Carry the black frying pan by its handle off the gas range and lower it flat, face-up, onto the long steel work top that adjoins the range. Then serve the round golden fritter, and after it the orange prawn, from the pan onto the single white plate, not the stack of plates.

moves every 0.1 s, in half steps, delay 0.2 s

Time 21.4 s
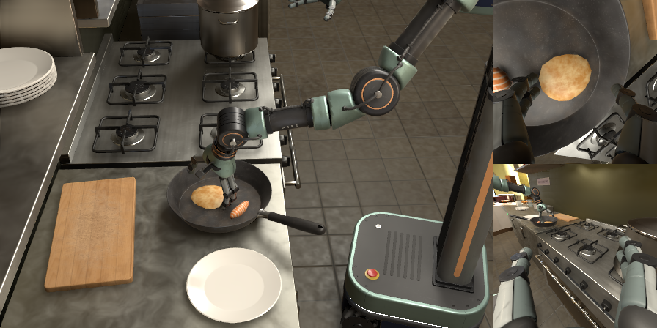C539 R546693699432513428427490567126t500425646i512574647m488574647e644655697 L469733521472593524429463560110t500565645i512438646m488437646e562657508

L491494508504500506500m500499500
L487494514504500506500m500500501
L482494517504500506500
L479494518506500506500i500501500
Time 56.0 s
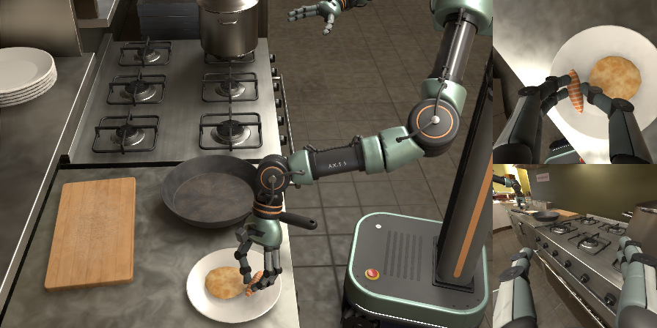C539 R546706699432513428427490567126t500425646i512574647m488574647e644667696 L496734442482590460426515566013t500516645i512487646m488484647e583658473

L503522503t500496499i500503499m500504499
L502512501t500499500i500501500m500502500
Lt500501500i500499500m500499500
Lt500502500i500498500m500498500
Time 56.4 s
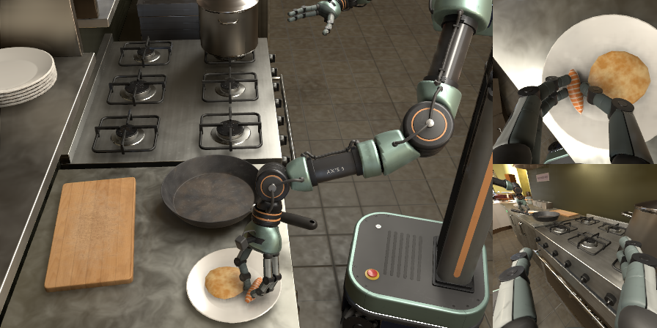C539 R546706699432513428427490567126t500425646i512574647m488574647e644667697 L496738443482590460426515566014t500516645i512486646m488484647e582660476

Li500497500
Li500498500
Lt500503500i500495500m500497500
L502494501t500504500i500495500m500496500
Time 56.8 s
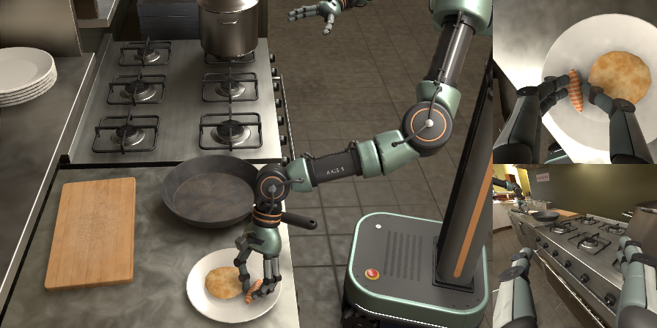C539 R546706699432513428427490567126t500425646i512574647m488574647e644667697 L496738443482590460426515566018t500518645i512484646m488482647e582660476

hold
L503494499i500497500
Lt500501500
Lt500501500
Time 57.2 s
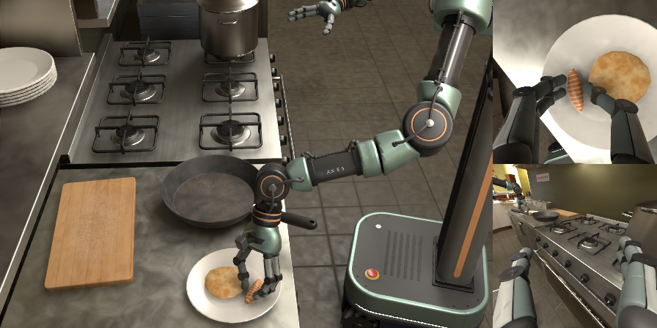C539 R546706699432513428427490567126t500425646i512574647m488574647e644667697 L496737443482590460426515566026t500522645i512479647m488479647e582660475

L502498501
L502496501t500504500i500496500m500496499
L502486501t500506500i500494500m500494499
L503472499i500495500m500495500
L506452502
L511436506t500504500i500496500m500496500
